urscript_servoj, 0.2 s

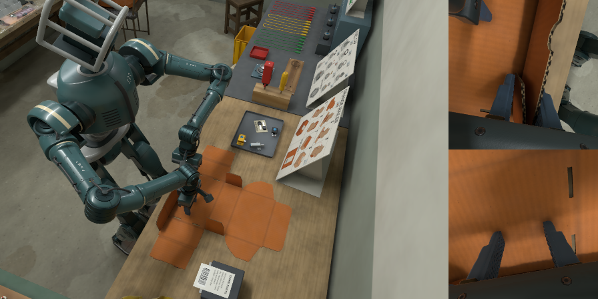R joints 86 24 -109 95 -95 70 -118, 445 -78 15, 1 0 -100, 17 -99 0, 51. L joints 80 29 -102 115 72 -64 7, 364 16 35, 6 -25 -97, -99 -14 -2, 23. Torso joints 377. Base. Camera 804 -584 1100, -27 58 -77, 88 47 5
servoj([1.5074, 0.4234, -1.9049, 1.6524, -1.6665, 1.2141, -2.0510]) # right
rq_move(137) # right
servoj([1.3895, 0.5020, -1.7731, 2.0003, 1.2501, -1.1217, 0.1272]) # left
rq_move(203) # left
set_torso([0.377])
set_base([0.000, 0.000, 0.0000])

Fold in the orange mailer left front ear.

servoj([1.4886, 0.4219, -1.9114, 1.6403, -1.6742, 1.1917, -2.0588]) # right
rq_move(138) # right
servoj([1.3974, 0.5102, -1.7846, 2.0163, 1.2135, -1.0850, 0.1457]) # left
rq_move(229) # left
set_torso([0.374])
set_base([0.000, 0.000, -0.0001])
